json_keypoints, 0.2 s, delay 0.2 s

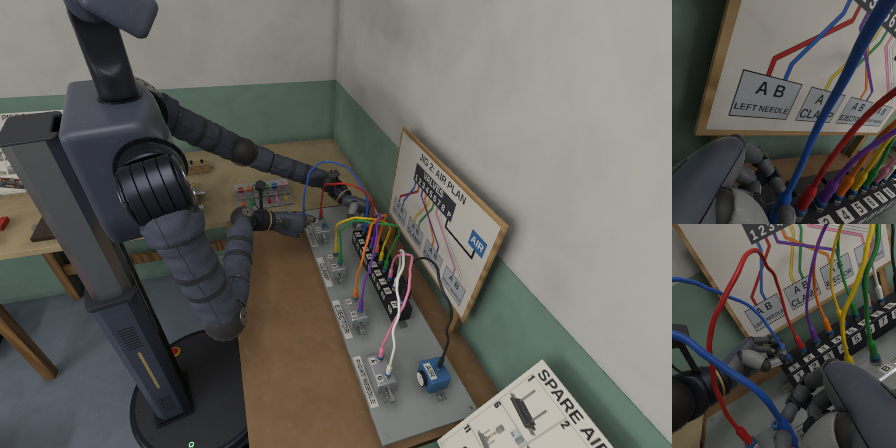R 454 29 130, 68 56 -47, 64 -77 0, 1, tips 17 35 107, 19 56 108, 6 45 62, -10 43 55, -22 42 51. L 627 -70 90, -30 -83 -48, -92 38 -8, 2, tips 19 -34 105, 18 -58 108, 7 -45 62, -10 -43 56, -22 -42 51. Base. Camera 97 -815 843, 38 68 -63, 89 -46 4
{"right": {"points": [372.3, -38.5, 186.6, 447.2, 37.1, 130.2, 460.7, 20.8, 130.2], "thumb": [17.4, 34.6, 106.5], "index": [18.6, 56.1, 108.1], "middle": [6.4, 45.5, 62.2], "ring": [-9.8, 43.0, 55.4], "little": [-21.9, 42.1, 50.8]}, "left": {"points": [662.9, 29.1, 147.3, 617.0, -66.0, 89.2, 637.7, -74.5, 91.1], "thumb": [19.1, -34.2, 105.1], "index": [18.4, -58.2, 108.2], "middle": [6.8, -45.1, 62.4], "ring": [-9.9, -43.1, 55.6], "little": [-21.6, -42.2, 50.8]}, "base": [0.0, 0.0, 0.000]}

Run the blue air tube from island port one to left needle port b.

{"right": {"points": [372.5, -39.2, 186.5, 447.7, 36.2, 130.2, 460.5, 20.7, 130.2], "thumb": [18.7, 44.5, 101.7], "index": [20.5, 46.5, 102.4], "middle": [6.4, 45.5, 62.6], "ring": [-9.9, 43.2, 55.0], "little": [-21.5, 42.1, 50.9]}, "left": {"points": [662.2, 28.9, 145.3, 614.2, -65.3, 87.0, 639.3, -75.6, 89.2], "thumb": [19.0, -31.8, 105.1], "index": [18.5, -63.0, 108.1], "middle": [6.8, -44.1, 64.4], "ring": [-9.9, -42.1, 56.6], "little": [-21.6, -41.2, 51.8]}}
